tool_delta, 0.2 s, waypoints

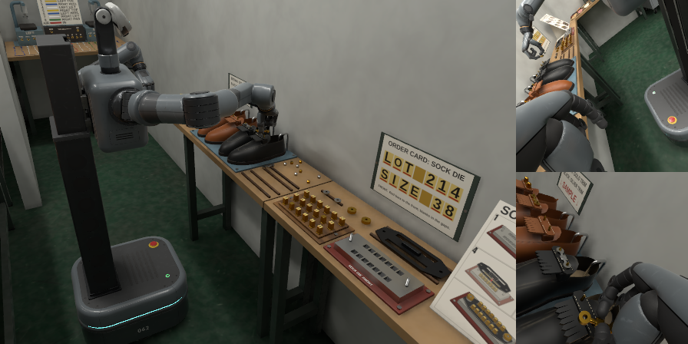R 40 589 1422, -8 99 9, 36 -5 93, 0, tips 17 32 107, 25 55 109, 6 44 66, -13 41 59. L -528 609 1832, 2 100 1, -64 0 77, 45, tips 17 -4 124, 27 -88 125, 6 -44 75, -13 -40 66. Base. Camera 1485, 2 48 88, 100 -3 0

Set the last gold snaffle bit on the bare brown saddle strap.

R528527502499500518499t501504498i500496498m500500500r500500500 L500500500500500500499t500500500i500500500m500500500r500500500 B500500500
